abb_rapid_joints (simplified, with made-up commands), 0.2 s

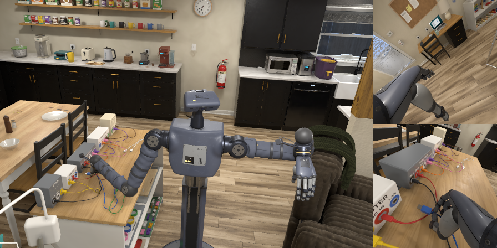R joints 15 20 115 95 -44 -73 69, -111 -697 49, 4 -36 -93, -100 6 -7, 0, tips 17 36 107, 19 53 108, 7 43 68, -10 41 61, -21 40 55. L joints 8 88 34 111 90 -95 20, 410 452 472, 0 0 -100, -100 0 0, 96, tips 15 12 123, 21 -106 124, 4 -106 125, -13 -107 122, -28 -104 102. Torso joints 802. Base. Camera 1430 78 1198, -90 -9 -42, -11 99 4
T_ROB_R: MoveAbsJ [15.2,20.4,115.4,94.7,-44.2,-73.1,69.1], v10, fine, tool0;
T_ROB_R: g_MoveTo 0.0;
T_ROB_R: Set_thumb [17.3,36.0,106.6];
T_ROB_R: Set_index [19.0,52.8,107.9];
T_ROB_R: Set_middle [6.6,43.4,67.9];
T_ROB_R: Set_ring [-9.6,40.7,61.2];
T_ROB_R: Set_little [-20.9,40.0,55.0];
T_ROB_L: MoveAbsJ [8.0,88.2,34.1,111.2,90.4,-95.3,20.3], v10, fine, tool0;
T_ROB_L: g_MoveTo 96.0;
T_ROB_L: Set_thumb [15.0,12.0,123.1];
T_ROB_L: Set_index [21.1,-105.7,124.2];
T_ROB_L: Set_middle [4.0,-106.2,125.3];
T_ROB_L: Set_ring [-12.6,-106.9,121.5];
T_ROB_L: Set_little [-28.2,-104.4,102.2];
Set_torso [802.4];
Set_base [0.0,0.0,0.0];

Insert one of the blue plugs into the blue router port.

T_ROB_R: MoveAbsJ [13.7,21.9,115.8,90.3,-42.3,-70.6,68.7], v150, fine, tool0;
T_ROB_R: Set_thumb [17.5,38.3,105.7];
T_ROB_R: Set_index [19.0,49.9,106.8];
T_ROB_R: Set_middle [6.5,43.4,68.5];
T_ROB_R: Set_ring [-9.8,40.8,61.1];
T_ROB_R: Set_little [-20.4,40.0,55.0];
